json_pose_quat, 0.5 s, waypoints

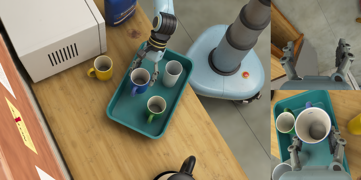R 455 -489 883, 59 -22 -78, -49 -87 -12, 66. L 501 241 916, 0 0 -100, 0 100 0, 104. Camera 946 -512 2028, -36 0 -93, -12 99 5
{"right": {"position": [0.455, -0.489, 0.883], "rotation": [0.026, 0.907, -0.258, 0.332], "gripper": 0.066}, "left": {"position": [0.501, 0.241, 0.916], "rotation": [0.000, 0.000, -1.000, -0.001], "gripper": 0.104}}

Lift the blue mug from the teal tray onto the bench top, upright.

{"right": {"position": [0.455, -0.489, 0.913], "rotation": [0.027, 0.906, -0.259, 0.334], "gripper": 0.056}}
